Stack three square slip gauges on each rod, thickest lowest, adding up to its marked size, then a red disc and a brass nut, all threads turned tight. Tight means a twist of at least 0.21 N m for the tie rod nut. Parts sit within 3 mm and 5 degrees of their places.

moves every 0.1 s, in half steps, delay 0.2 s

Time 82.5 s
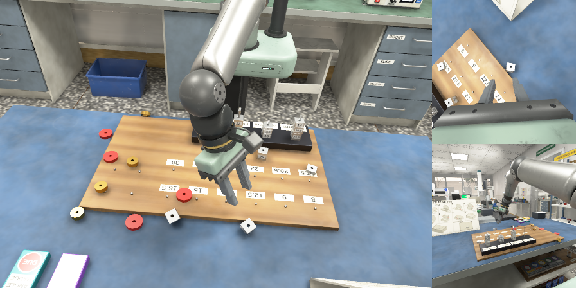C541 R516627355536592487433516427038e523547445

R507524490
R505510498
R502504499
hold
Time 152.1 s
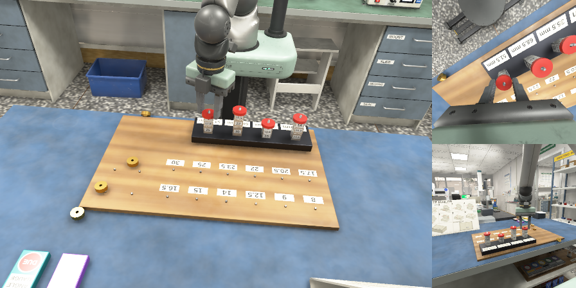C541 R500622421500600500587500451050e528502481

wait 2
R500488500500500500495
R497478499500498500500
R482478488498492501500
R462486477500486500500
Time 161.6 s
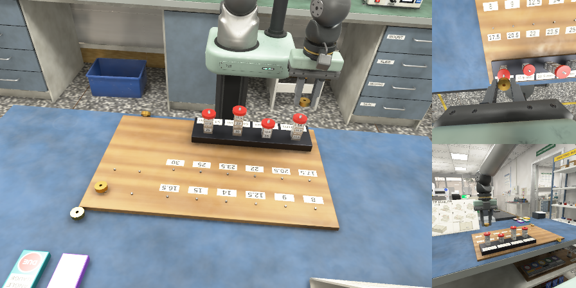C541 R558610416500600501400500507027e523500483

R500520500
R498516501
R498514501
R500512500
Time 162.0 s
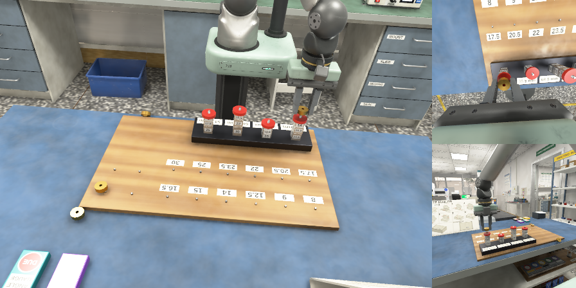C541 R558615416500600500400500507027e524502480

R500508500
hold
hold
R498502501500518500500
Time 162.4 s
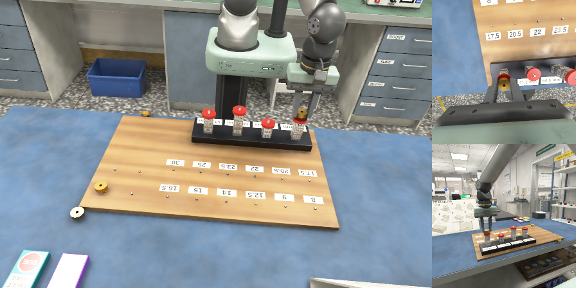C541 R558617416500600500400500507025e524503479

R498502501500540500500
R498502501500568500500
R498502501500594500500
R498502501500606500500
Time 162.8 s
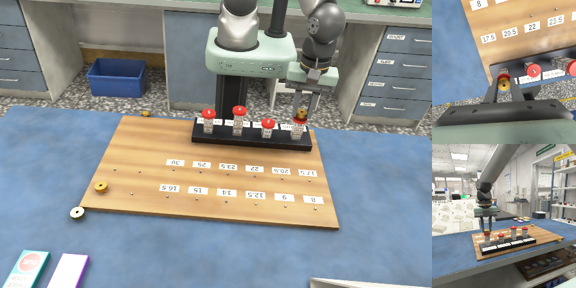C541 R558617416500600500404500528025e525503479

R498502501500606500500
R500502500500606500500
R500502500500606500500
R500502500500608500500
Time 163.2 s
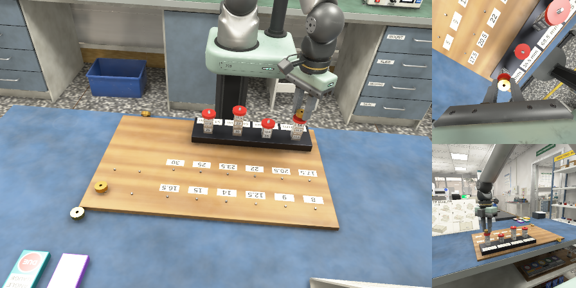C541 R558617416500600500452500588025e530502481

R500502500500608500500
R500502500500606500500e536500508
R499502498500606500500
R501502497501606502500
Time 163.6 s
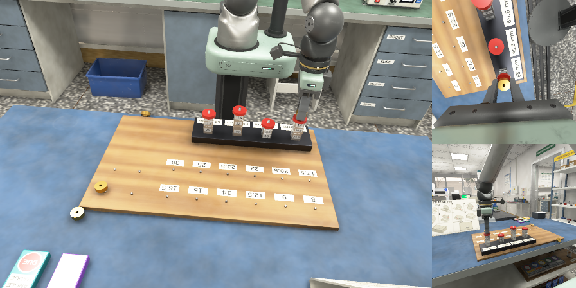C541 R558617417501600500531500595025e536501483

R501502497500606500500
R501502497500608500500
R501502497500608500500
R501502497500606500500
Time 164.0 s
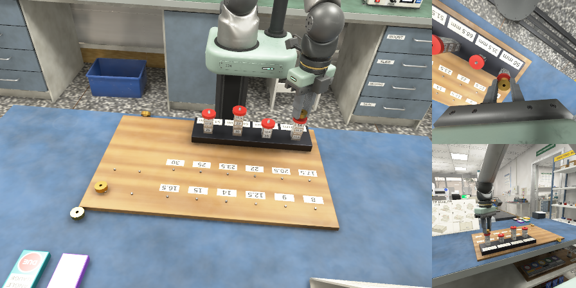C541 R558617417500600500590500544025e543501485

R498502496500606500500
R498502496500608500500
R498502496500608500500
R498502496500606500500
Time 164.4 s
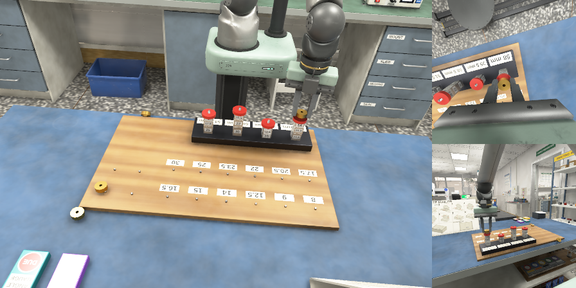C541 R558617417500600500594500465025e549502487

R498502496500606500500
R498502496500606500500e541512508
R498502496500608500500
R497502497501608502500
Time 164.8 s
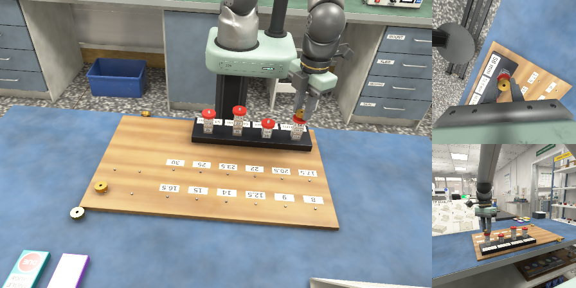C541 R558617417500600500539500408025e555503488

R497502497501606502500
R497502497501606502500
R497502497501602502500
R497502499500580500500
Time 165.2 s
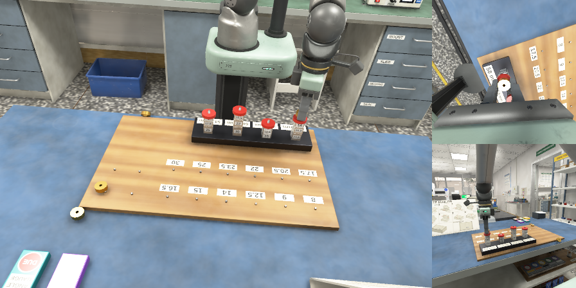C541 R558617416500600500461500408025e563506490

R497502499500554500500
R497502499501528502500
hold
hold
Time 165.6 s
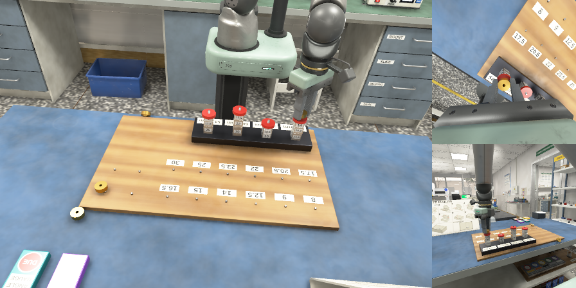C541 R558617416500600500420500440025e569508491

R497502499500496500510
R497502499500488500500
R500502500500468500500
R502500499500444500500
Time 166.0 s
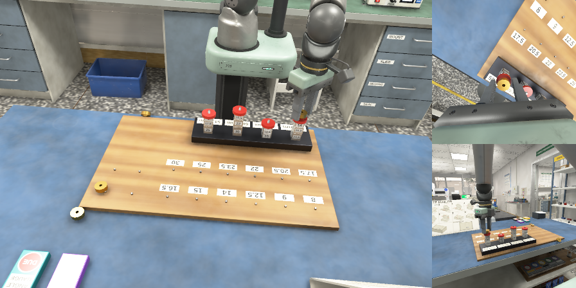C541 R558618416500600500420500440035e569509491

R500498500500420500500
R498498501500402500500
R500500500500394500500
R500500500498392501500
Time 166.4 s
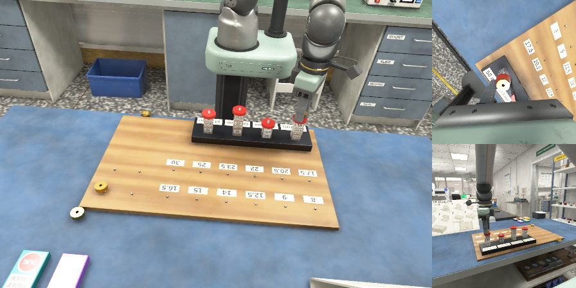C541 R558617416500600500458500409035e565507490

R500500500500392500500
R500498500500392500500
R500500500500392500500
R501500502500392500500e475494493
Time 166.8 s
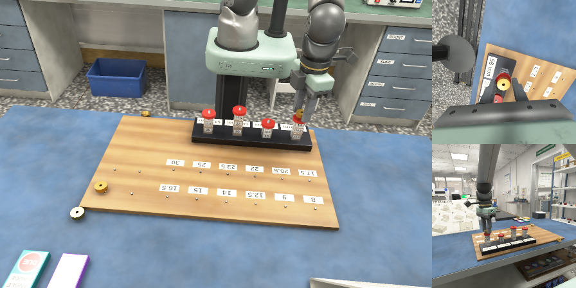C541 R558617416500600500539500408035e557504488

R500500500500392500500
R500500500500392500500
R500500500500392500500
R500500500500392500500
